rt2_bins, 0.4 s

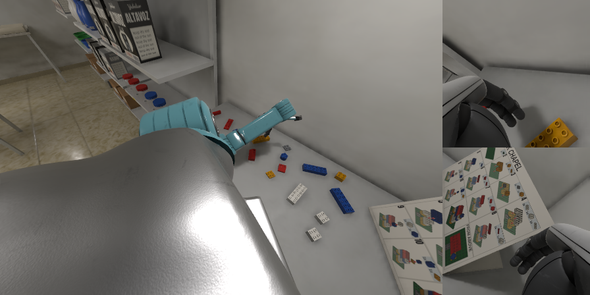R 469 -300 238, 0 0 -100, 96 29 0, 51, tips 15 14 124, 21 80 125, 4 79 125. L 421 586 70, 0 1 -100, 6 -100 -1, 44, tips 15 -17 124, 24 -76 125, 7 -77 125. Base. Head 78 49. Camera 91 77 583, 14 65 -75, 98 -21 0

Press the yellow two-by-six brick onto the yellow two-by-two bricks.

0 128 128 128 128 128 128 119 128 128 128 128 128 128 128 128 128 127 126 115 126 127 128 124 128 130 128 128 126 128 128 126 128 128 128 128 128 128
